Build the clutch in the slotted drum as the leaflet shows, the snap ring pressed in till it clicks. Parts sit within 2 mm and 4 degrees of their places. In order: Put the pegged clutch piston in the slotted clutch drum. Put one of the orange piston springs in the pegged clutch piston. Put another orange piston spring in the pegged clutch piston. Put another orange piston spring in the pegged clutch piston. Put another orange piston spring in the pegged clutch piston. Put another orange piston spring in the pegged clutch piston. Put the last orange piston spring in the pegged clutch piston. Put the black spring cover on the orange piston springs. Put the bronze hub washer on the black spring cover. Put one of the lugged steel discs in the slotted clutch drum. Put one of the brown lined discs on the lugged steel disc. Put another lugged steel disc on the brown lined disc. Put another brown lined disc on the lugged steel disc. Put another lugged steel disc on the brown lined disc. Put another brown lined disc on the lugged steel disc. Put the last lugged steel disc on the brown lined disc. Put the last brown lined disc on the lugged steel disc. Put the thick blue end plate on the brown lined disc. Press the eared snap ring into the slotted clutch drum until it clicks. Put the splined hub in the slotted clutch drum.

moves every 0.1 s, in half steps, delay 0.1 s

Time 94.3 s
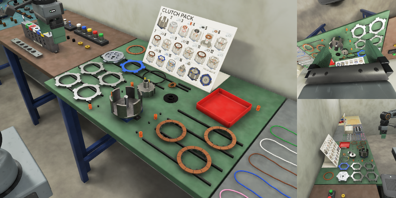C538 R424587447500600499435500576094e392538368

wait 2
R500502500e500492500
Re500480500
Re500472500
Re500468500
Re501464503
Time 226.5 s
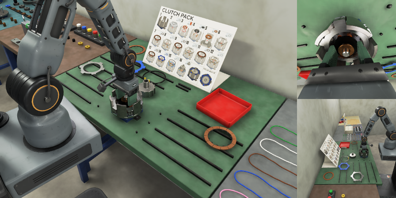C538 R479657452499600500426500568055e452532421

R518446492
R539448483
R566468470500498500500
R586494460
R596510457
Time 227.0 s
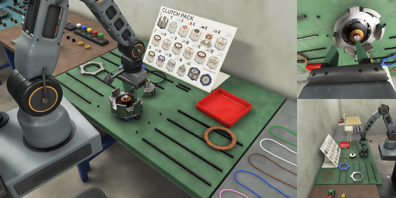C538 R491647446499600500426499567042e452530413

R599512456
R597514455498498499500
R596518457
R598522458
R596522457
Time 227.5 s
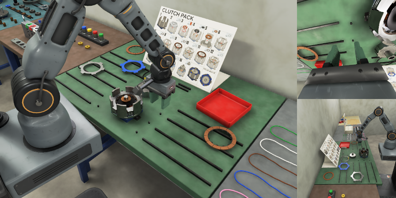C538 R517651434499600500425499566042e467537411

R597522455499498497500
R596522457
R598522458
R596522457
R596522457500498500500
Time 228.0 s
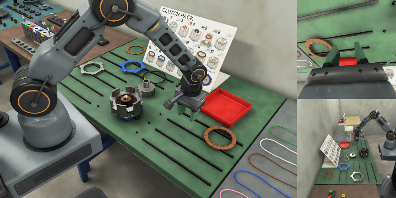C538 R540656424499600500425500566042e480546407

R596522457
R591520459
R581518465
R562514475
R542510482499498497500
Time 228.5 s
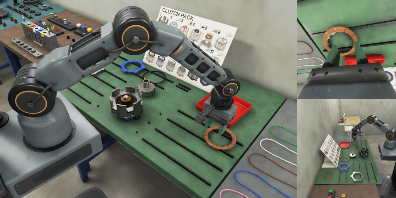C538 R564662413499600500424499565042e494565402

R521504491
hold
hold
hold
hold
R501520503
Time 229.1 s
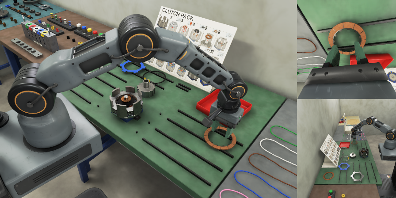C538 R567662412500600500423500564042e495567401

R500538504
R500542504
R499532502
R499520502
R500510500500502500520
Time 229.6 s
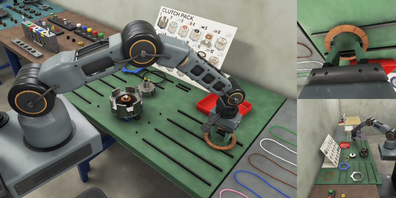C538 R566670413500600500423500564042e498572402

R502504501
R500502500
hold
hold
R500500500
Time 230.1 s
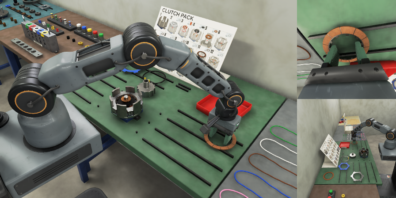C538 R567671413500600500424500565051e498572402

hold
hold
R497480501
R489460503
R461452517
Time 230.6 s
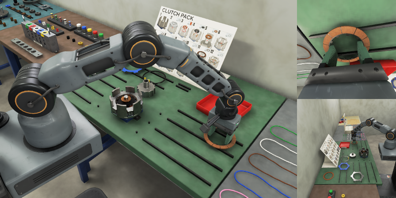C538 R566667413500600500424500565056e496569402

R427460533
R406466542
R399470543
R396472544502502501500
R397472546
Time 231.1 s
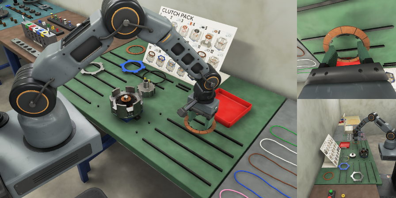C538 R543658423500600500424500565056e483550407

R397472546
R398472545
R396472544
R395474545499502502500
R397478546
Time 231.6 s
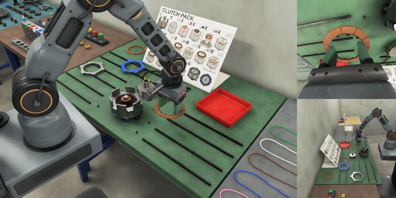C538 R516651435501600500425500566056e466536411

R397482546
R395488545
R395496545502502501500
R401500544
R409502541
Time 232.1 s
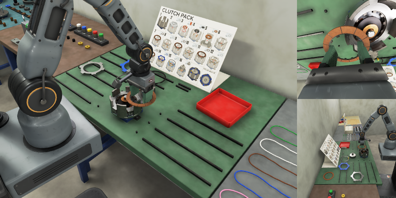C538 R489649446501600500426500567056e452529414

R430504532
R454506521
R480506512
hold
R500500500
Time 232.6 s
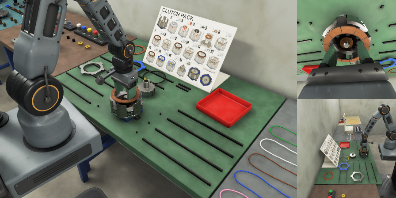C538 R479650451500600500426500567056e447529416

hold
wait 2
R500500500
R500504500
R500506500
R500506500
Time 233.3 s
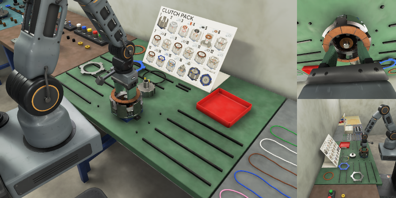C538 R479650451500600500426500567056e448529416

R500506500
R500508500
R502510501
R500510500
R500510500
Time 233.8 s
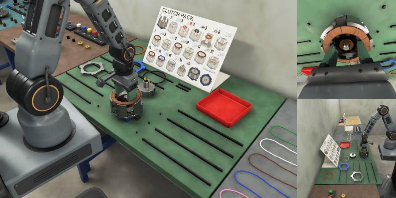C538 R479653451500600500426500567056e449530418

R500510500
R500510500
R500512500
R500512500
R500510500
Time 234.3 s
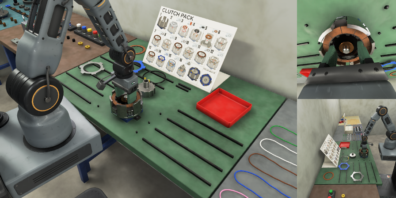C538 R479656451500600500426500567056e451532420

R500510500
R500510500
R500508500
hold
hold
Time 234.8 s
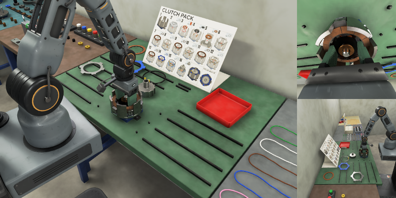C538 R479658451500600500426500567056e452533422

R500500500500500500490
hold
hold
hold
hold
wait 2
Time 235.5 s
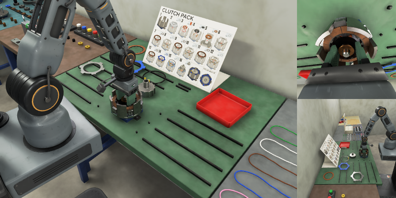C538 R479658451500600500426500567046e452533422

hold
R500480500
R499460502500500500506
R489446517
R477448538
R462468566
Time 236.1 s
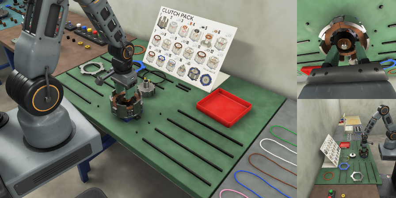C538 R476648455500600500426500567046e446529417

R450494582
R444510590
R443512592
R443516592
R443520592
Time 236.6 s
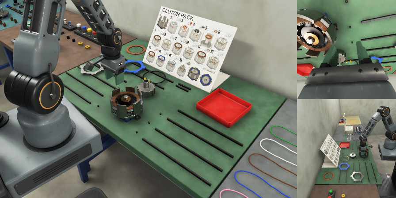C538 R462649478501600500426501567052e441533429

R443522592
R443522592501500503500
R443522592
R445522593
R445522593
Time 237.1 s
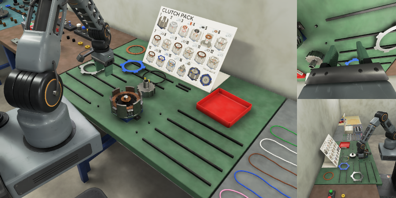C538 R448655502500600499426500567052e436543444

R444522590
R444522590
R446522591
R448522586
R452520579
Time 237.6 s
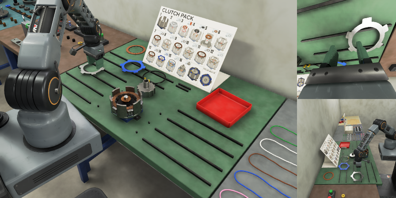C538 R433660525500600499426500567052e429559458

R463514559
R476510539
R489506519
hold
hold
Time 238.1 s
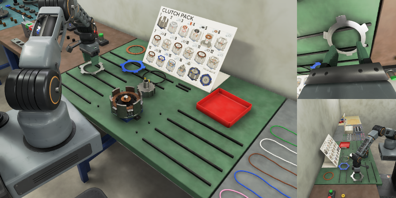C538 R427663535500600500426500567052e426568462

hold
R500516500
R497534496
R497540496
R498532499
R500520500
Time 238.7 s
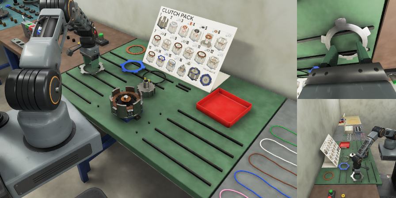C538 R427669534500600500426500567052e426572464

R498510499500500500519
R500504500
hold
hold
hold
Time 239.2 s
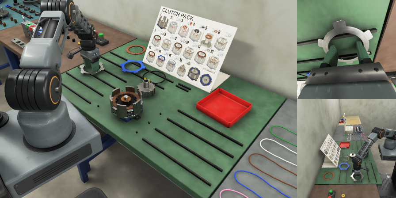C538 R427671534500600500426500567052e426573464

hold
hold
hold
hold
R502480496
R507460488
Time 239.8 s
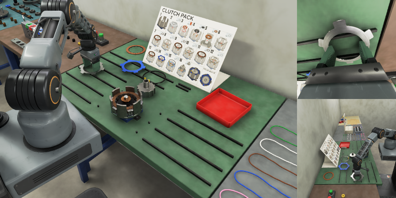C538 R427671534500600500426500567065e426572464

R524450461
R542458432
R557466413
R559470405
R560472403
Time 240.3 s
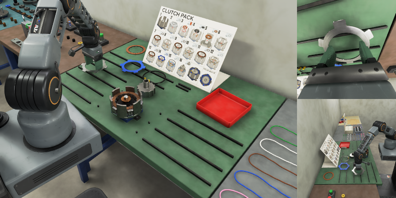C538 R436661519499600500426499567065e431553453

R559472405
R561472406
R562472404
R562472404
R562472404
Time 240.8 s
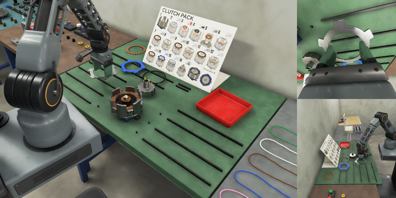C538 R452653494499600500426499567065e438538438

R562474404
R560480403
R563488402
R563496402
R561500406
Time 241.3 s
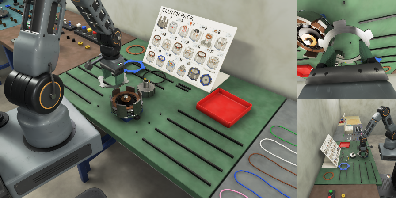C538 R466649471499600500426499567065e443531425

R554502413
R543504434
R529506459
R515504481
hold
